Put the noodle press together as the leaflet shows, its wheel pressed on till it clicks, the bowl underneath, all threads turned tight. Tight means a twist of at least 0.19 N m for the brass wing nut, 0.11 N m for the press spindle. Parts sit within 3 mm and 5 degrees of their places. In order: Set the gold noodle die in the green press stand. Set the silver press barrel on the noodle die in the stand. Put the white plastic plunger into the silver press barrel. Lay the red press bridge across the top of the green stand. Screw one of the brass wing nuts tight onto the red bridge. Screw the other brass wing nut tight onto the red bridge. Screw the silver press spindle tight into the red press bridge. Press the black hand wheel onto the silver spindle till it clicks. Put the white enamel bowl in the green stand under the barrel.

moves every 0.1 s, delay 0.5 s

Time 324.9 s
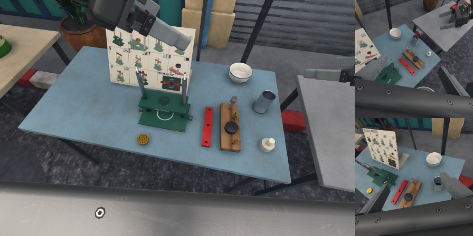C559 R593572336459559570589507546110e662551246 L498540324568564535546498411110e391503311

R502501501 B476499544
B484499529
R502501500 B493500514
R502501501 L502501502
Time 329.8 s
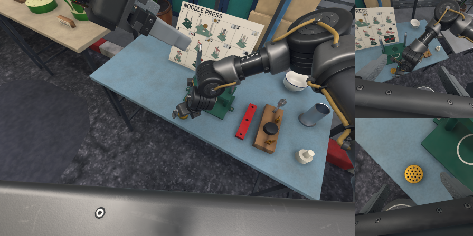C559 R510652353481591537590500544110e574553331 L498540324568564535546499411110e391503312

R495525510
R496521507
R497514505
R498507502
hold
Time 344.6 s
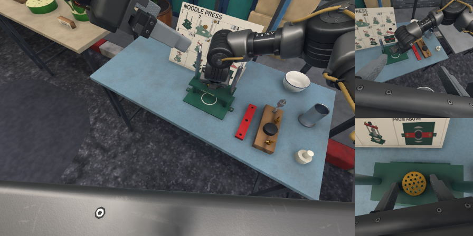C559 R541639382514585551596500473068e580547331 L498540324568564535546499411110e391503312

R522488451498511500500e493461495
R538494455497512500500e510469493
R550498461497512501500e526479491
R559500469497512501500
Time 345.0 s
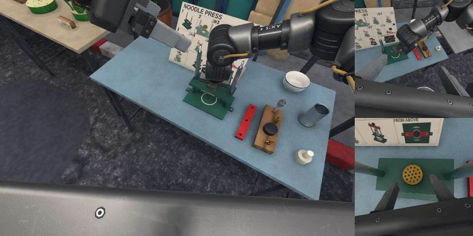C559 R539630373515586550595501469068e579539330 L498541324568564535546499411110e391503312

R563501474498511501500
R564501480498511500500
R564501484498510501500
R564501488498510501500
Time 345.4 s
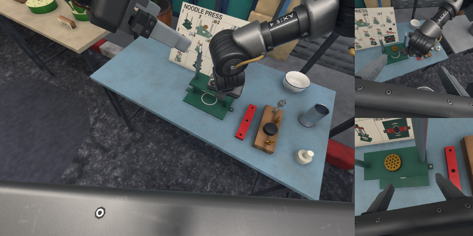C559 R549626358521586546591500458090e579529329 L498540324568564535546498411110e392503312

R565501489498510501500
R565502491498510501500
R565502493498509500500
R564502495499509500500
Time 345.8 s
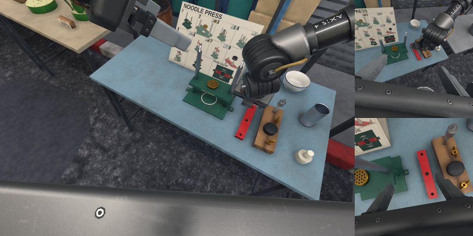C559 R575626349526588540583501444090e602526322 L498540324568564535546499411110e391503312

R564502497499508501500e549514457
R564503499499508501500e546516455
R564503500499507501500e539518457
R564505501499507500500e532517460 L500500500
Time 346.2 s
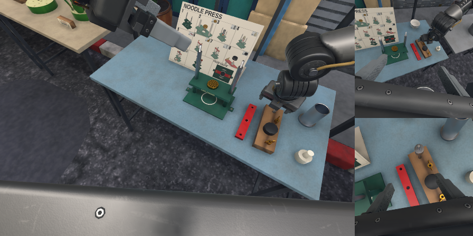C559 R596627346529589534576500435090e619527313 L498540324568564535546499411110e391503312

R561505502500507500500e526519465
R552507503500505500500e519517472
R541509504
R528513505500501500500
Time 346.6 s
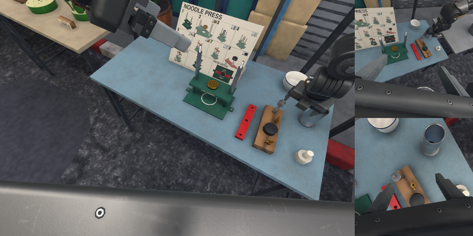C559 R620628345531590530568500427090e639532298 L498540324568564535546499411110e391503312

R515514505
R506510504
hold
hold
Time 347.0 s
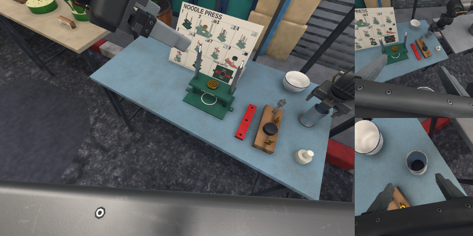C559 R644631347533591526563500422090e650540283 L498540324568564535547499411110e391503312

hold
hold
R500501500
R503509502
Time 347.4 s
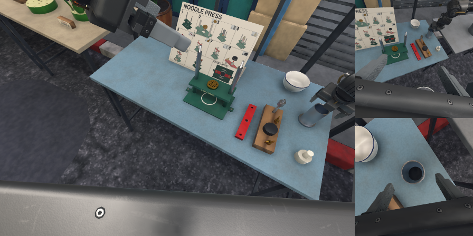C559 R648635348533591526562500422090e650542283 L498540324568564535547499411110e391503312

R506519505
R509528507e498521505
R511531509e498522506
R511531508e496520507
R511529509
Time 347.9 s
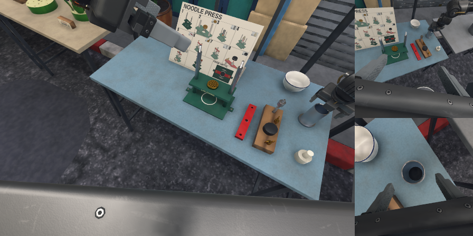C559 R648635348533591526562500422090e650542283 L498540324568564535546499411110e391503312

R509524506
R506516505
R503509502
hold
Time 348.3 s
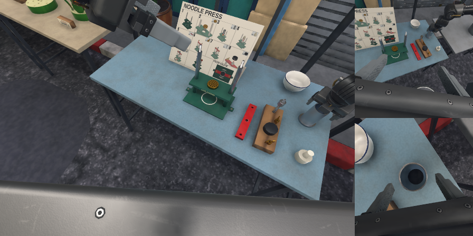C559 R651644350533591526562500422090e649548285 L498540324568564535547499411110e391503312

R500500500
R500499500500500500460
R500499500500500500460
R500500500500500500460
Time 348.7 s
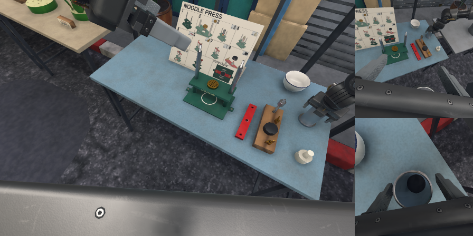C559 R655653353533591526562500422090e647553288 L498540324568564535547499411110e391503312

R500500500500500500460
R500500500500500500460
R500500500500500500490
R500500500500500500490
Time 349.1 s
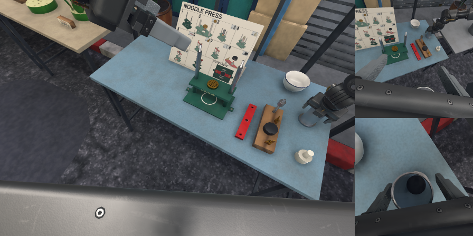C559 R655654354533591526562500422085e647554288 L498540324568564535547499411110e391503312

R500500500500500500490
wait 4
R498492501
R496484504
R487476514501499500500
R478472522501498500500
R467471530500496500500
R461470535500495500500
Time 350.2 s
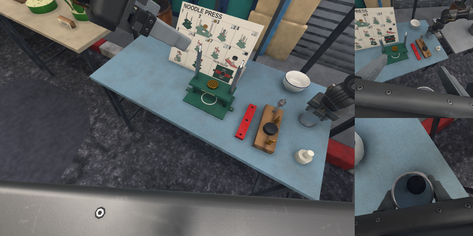C559 R655654354533591526562500422060e647553288 L498540324568564535546499411110e391503312

R457471537500494500500
R456470536500494500500e473483531
R455471533500493500500e472483530
R453471532500493500500e470483529
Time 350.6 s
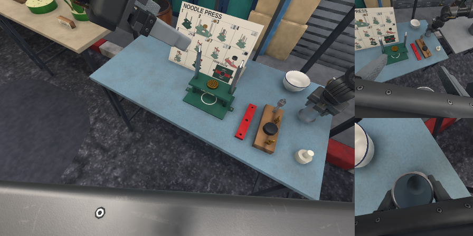C559 R649646359532591527564500423060e644549293 L498540324568564535547499411110e391503312

R452472530501493499500
R451470530501493500500
R451472526500492500500
R449471525500492500500
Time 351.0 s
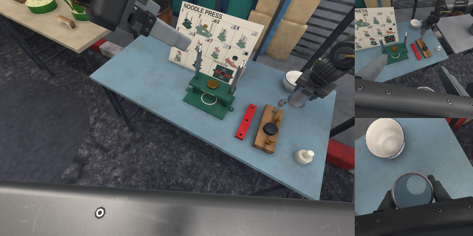C559 R636637370530591529569500427060e637546301 L498540324568564535547499411110e391503311

R448472522501492500500
R446472520501492500500
R446473517500492500500
R444473514500491500500e463482516
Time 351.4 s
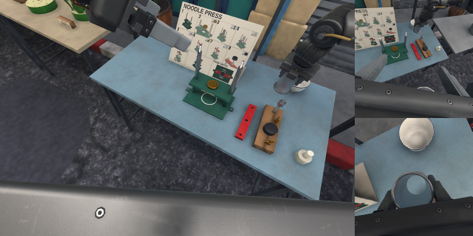C559 R618627382528591532575500434060e626540311 L498540324568564535547499411110e391503312

R442475510500491500500
R442476506500491500500
R441479501500492500500
R440483497500491500500e465484508
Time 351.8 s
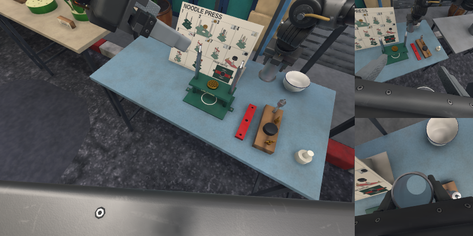C559 R598618391524591535582500442060e613536319 L498540324568564535547499411110e391503312

R441490490500491500500e466483506
R442496485500491500500e469487505
R448508480500492500500e476499505
R457519479500492500500e482509506
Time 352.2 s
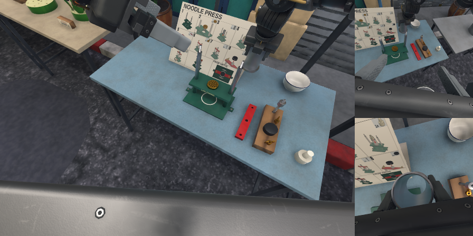C559 R574608395520591537588500453060e596529325 L498540324568564535547499411110e391503312

R470533482500493500500e489518506
R482538487500494500500e493522506
R492536493e498521504
R497526497500498501500
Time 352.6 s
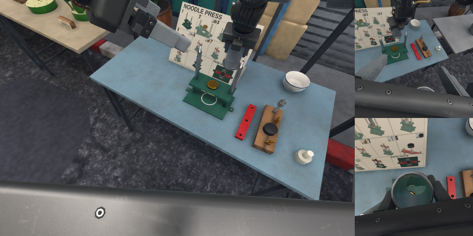C559 R555605392516591539593500462060e587525326 L498541324568564535546498411110e391503312

R500513499
hold
R500498499
hold
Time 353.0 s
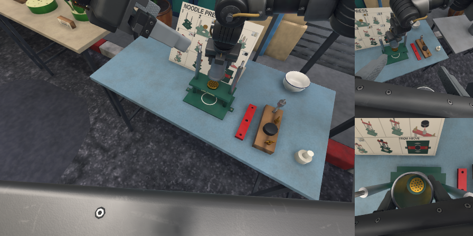C559 R541617385512591540596499472060e581532329 L498540324568564535546498411110e391503312

hold
R500499499
R501501498
R501503498500500499500
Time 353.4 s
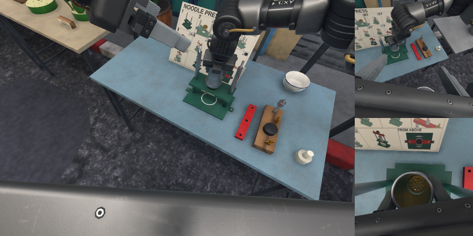C559 R541623385511591541596500473060e581535329 L498541324568564535546499411110e391503312

R500504498
R499504499
R500505499
R500505500
R500505499
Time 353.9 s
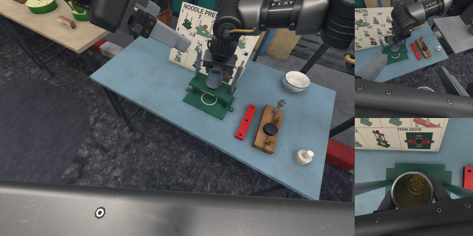C559 R541624384512591540596500473060e581535329 L498541324568564535546499411110e391503312

R500504499
R500503499
hold
hold
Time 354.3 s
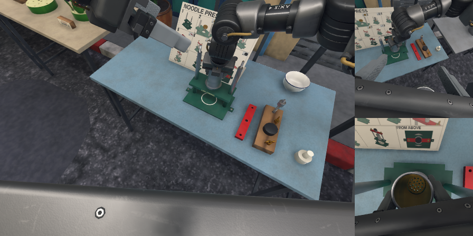C559 R541626384512591540596499473060e581537330 L498541324568564535547498411110e391503312

hold
hold
R500500499500500500520
hold
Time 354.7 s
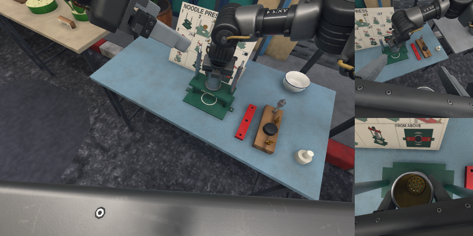C559 R541628384512591540596499473060e581538330 L498541324568564535547499411110e391503312

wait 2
R500500500
hold
R500497499
R498486494
R496474488
